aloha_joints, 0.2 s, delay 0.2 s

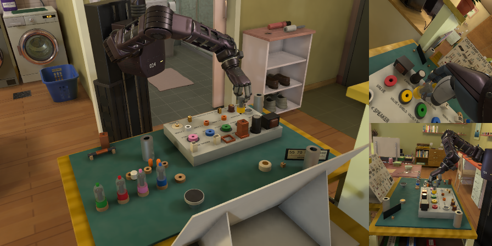R joints 119 17 -124 100 75 -70 108, 550 -48 166, 0 -1 -100, 92 -40 0, 20, tips 13 22 104, 20 54 105, 5 55 105, -8 36 47, -18 35 42. Torso joints 611. Base. Camera 966 -993 640, -51 71 -49, 83 56 -4
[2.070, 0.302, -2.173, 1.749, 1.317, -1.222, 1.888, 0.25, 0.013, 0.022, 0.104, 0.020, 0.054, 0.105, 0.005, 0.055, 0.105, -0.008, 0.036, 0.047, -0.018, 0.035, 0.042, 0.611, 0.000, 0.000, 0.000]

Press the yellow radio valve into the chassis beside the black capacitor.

[2.009, 0.261, -2.190, 1.732, 1.263, -1.204, 1.952, 0.06, 0.014, 0.036, 0.101, 0.019, 0.049, 0.104, 0.005, 0.048, 0.103, -0.008, 0.036, 0.046, -0.018, 0.035, 0.042, 0.612, 0.000, 0.000, 0.000]
